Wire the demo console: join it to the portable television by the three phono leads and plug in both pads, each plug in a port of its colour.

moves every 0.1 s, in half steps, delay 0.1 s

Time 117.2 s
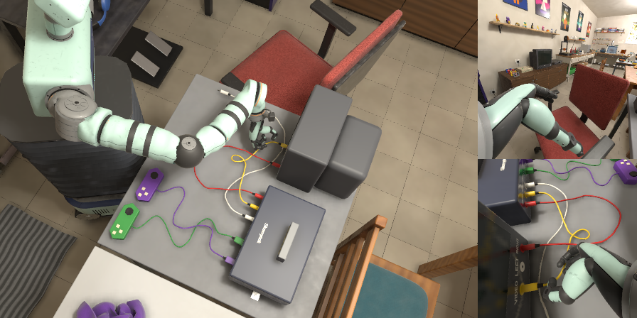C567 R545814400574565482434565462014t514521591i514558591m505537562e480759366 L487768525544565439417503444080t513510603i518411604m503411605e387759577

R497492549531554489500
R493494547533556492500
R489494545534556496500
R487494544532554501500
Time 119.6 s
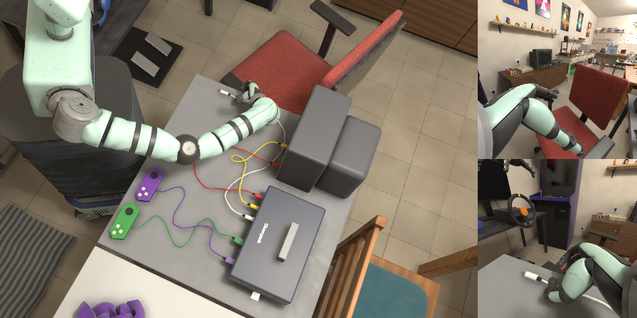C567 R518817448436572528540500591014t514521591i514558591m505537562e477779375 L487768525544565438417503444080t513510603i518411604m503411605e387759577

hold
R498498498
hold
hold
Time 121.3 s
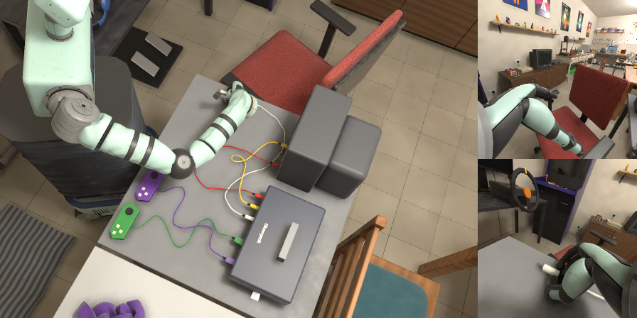C567 R508827453456588520539499592008t515525590i515554592m505536562e473784366 L487768525544565438417503444080t513510603i518411604m503411605e387759577

Rt500504500i501495500
Rt500503501m500500501
Ri501495500
Rt500500501i500497500
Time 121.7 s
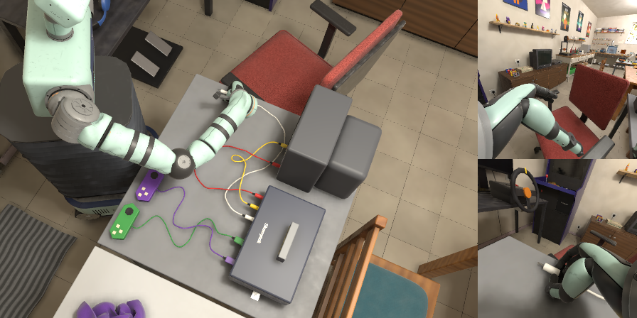C567 R508827453456588520539499592004t515527590i515550592m505537562e473784366 L487768525544565438417503444080t513510603i518411604m503411605e387759577

Rt500499499i500498499m500500499
Rt500501498i500497498m500500497
Ri500498498
Rt500502499i500498499m500500497
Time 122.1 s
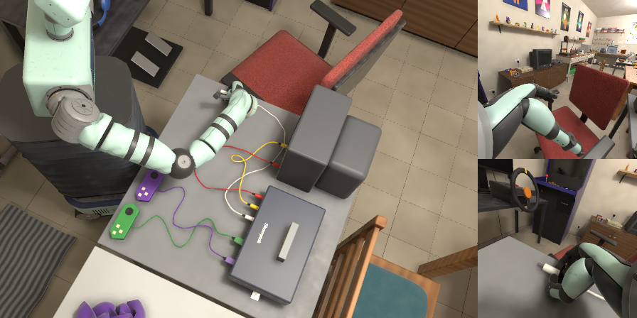C567 R508827453456588520539499592003t515527590i515548591m505537561e473784366 L487768525544565438417503444080t513510603i518411604m503411605e387759577

Rt500502500m500500497
hold
R498494498
R498486498t500503500
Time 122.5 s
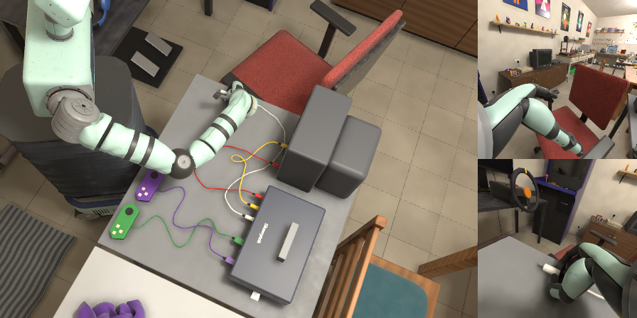C567 R508827453456587520539499592003t515527590i515548591m505537558e473784366 L487768525544565438417503444080t513510603i518411604m503411605e387759577

R498476496500498498500t500503499m500500499
R501466492497488492500i500497499
R504462485495478486500
R506468477492468479500
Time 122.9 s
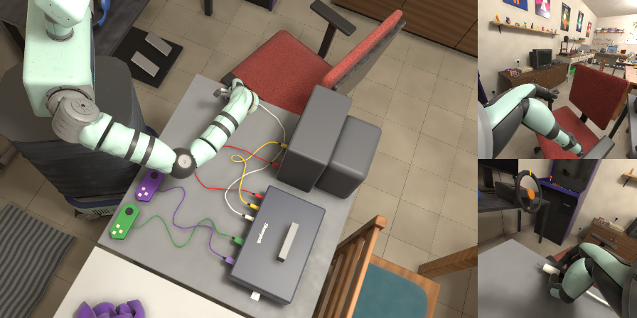C567 R509822451458590516533499594002t515528590i515548591m505537557e474781366 L487768525544565439417503444080t513510603i518411604m503411605e387759577

R507478471491458471500
R510482465489448469500
R514484460486444467500t501504499m500500499
R516486458486442467500t501504498i501496498m500500498
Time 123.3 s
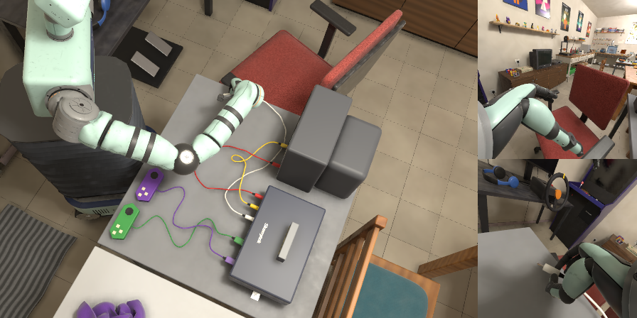C567 R512818444477597497500503600002t515528590i515548591m505537557e476776367 L487768525544565438417503444080t513510603i518411604m503411605e387759577

R517486456487442469500t501505498e511470511
R519488454485440471500i501495498m500500498
R519490454485438473500t500506498i501494498m500501498
R521492454483438476500
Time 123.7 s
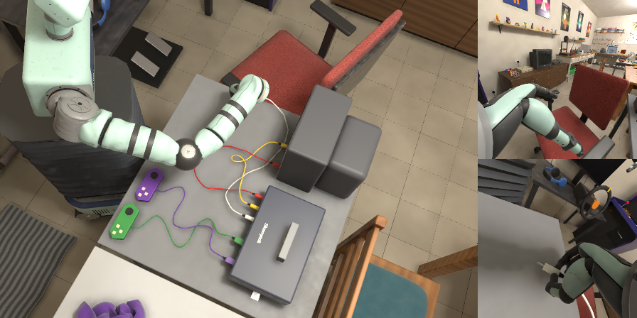C567 R517816434505598483458518589002t515528590i516548591m505537554e478770368 L487768525544565439417503444080t513510603i518411604m503411605e387758577

R523492453484438478500
R523494453482438480500i501494497
R525494453482438482500
R525494453480438486500
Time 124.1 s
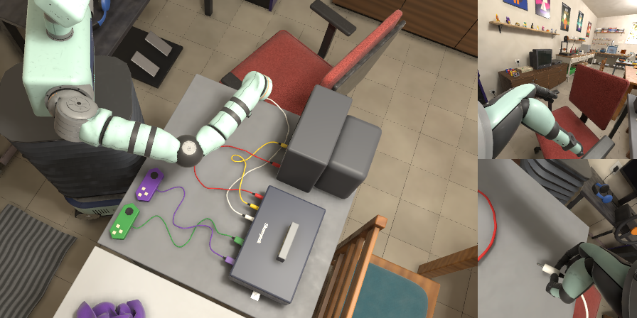C567 R523815424530593480427536558002t514528590i516548592m505538553e479767369 L487768525544565438417503444080t513510603i518411604m503411605e387759577

R525496453478436486500
R527496455477436488500
R527496453475438493500
R525496453473438495500
